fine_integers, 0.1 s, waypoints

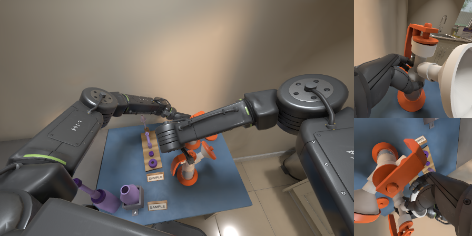R 424 65 175, 72 -44 -54, -14 67 -73, 29, tips 12 18 104, 20 60 106, 5 60 106, -9 34 55, -18 34 49. L 533 47 99, -53 -55 -65, -67 74 -7, 36, tips 18 -19 104, 23 -70 106, 3 -65 105, -8 -36 47, -18 -35 43. Base. Camera 128 20 659, 64 16 -76, 24 -97 0
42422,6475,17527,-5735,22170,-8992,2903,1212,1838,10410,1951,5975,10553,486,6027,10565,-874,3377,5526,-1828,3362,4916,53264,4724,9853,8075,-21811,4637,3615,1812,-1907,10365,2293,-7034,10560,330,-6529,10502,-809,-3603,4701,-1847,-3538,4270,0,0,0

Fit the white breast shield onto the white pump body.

42810,6570,18127,-5655,22383,-8856,2014,1212,2238,10510,1951,5475,10553,486,5427,10565,-879,3370,5529,-1728,3262,5016,53070,4676,9653,7973,-21847,4377,2072,1811,-5007,9165,1893,-4634,10159,430,-4629,9902,-826,-3444,4758,-1823,-3540,4263,-15,2,-1
